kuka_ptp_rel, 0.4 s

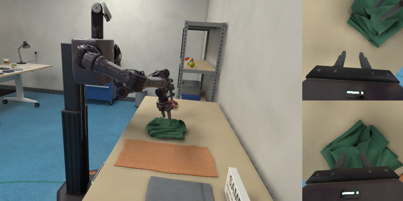R joints 71 10 -91 76 -60 -22 99, 518 89 886, 23 26 -94, 76 -65 0, 45. L joints 14 -1 10 105 40 -109 -109, 516 285 952, 26 -22 -94, -88 -46 -13, 42. Torso joints 795. Base. Camera 551 -1271 1417, -11 95 -29, 99 13 6

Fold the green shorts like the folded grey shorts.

R: PTP_REL {A1 -2.13, A2 -2.04, A3 -1.54, A4 -5.13, A5 3.51, A6 0.83, A7 -3.93}
